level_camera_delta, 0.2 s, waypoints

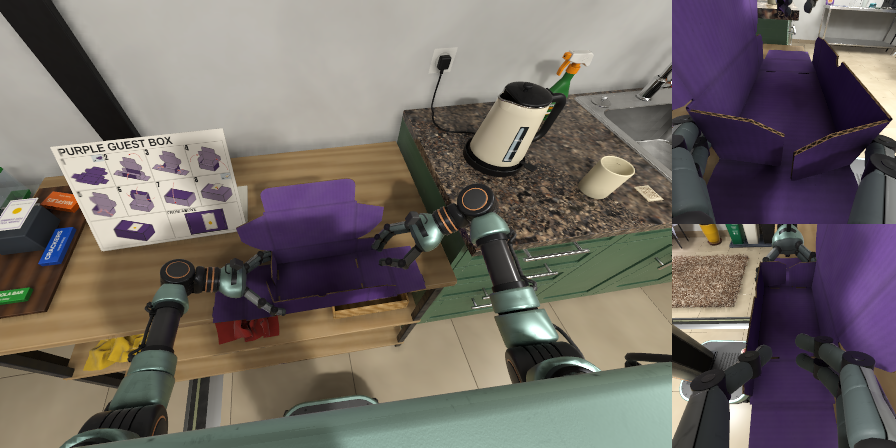R 111 599 347, -77 62 -13, -19 -2 98, 24, tips 0 -21 145, 12 20 147, -12 20 147. L -146 689 319, 91 38 17, 18 0 -98, 126, tips 0 85 139, 12 -80 141, -12 -79 143. Base. Head -7 54. Camera 1532, 0 81 59, 100 0 0

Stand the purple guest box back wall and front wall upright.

R517509498498501497500t500499500i500500500m500500500 L500500499500500500500t500490505i500502501m500510504 B500500500
